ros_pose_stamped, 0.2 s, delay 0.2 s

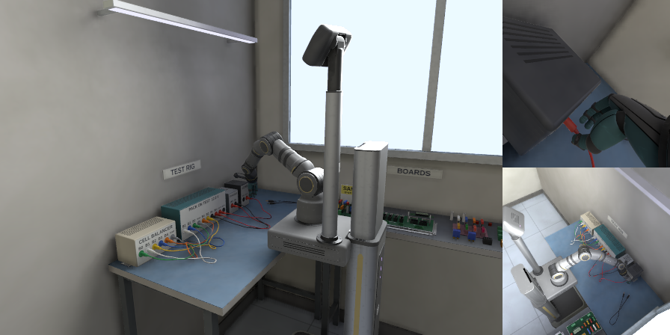R 534 -309 64, 9 7 -99, 11 -99 -6, 20, tips 13 23 104, 17 56 105, 3 56 105. Base. Camera -371 1205 625, 50 -84 -22, -86 -51 -2
pose: {position: {x: 0.5343, y: -0.3092, z: 0.0636}, orientation: {x: -0.997, y: -0.053, z: -0.046, w: 0.030}}
gripper: {position: 0.0200}
thumb: {thumb_x: 0.0127, thumb_y: 0.0231, thumb_z: 0.1044}
index: {index_x: 0.0173, index_y: 0.0557, index_z: 0.1055}
middle: {middle_x: 0.0030, middle_y: 0.0558, middle_z: 0.1052}
base: {forward: 0.0000, left: 0.0000, turn_left: 0.000}

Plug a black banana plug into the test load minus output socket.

pose: {position: {x: 0.4872, y: -0.3087, z: 0.0826}, orientation: {x: -0.998, y: -0.001, z: -0.052, w: 0.036}}
gripper: {position: 0.0204}
thumb: {thumb_x: 0.0129, thumb_y: 0.0223, thumb_z: 0.1044}
index: {index_x: 0.0179, index_y: 0.0560, index_z: 0.1055}
middle: {middle_x: 0.0040, middle_y: 0.0561, middle_z: 0.1053}
base: {forward: 0.0002, left: 0.0000, turn_left: 0.000}
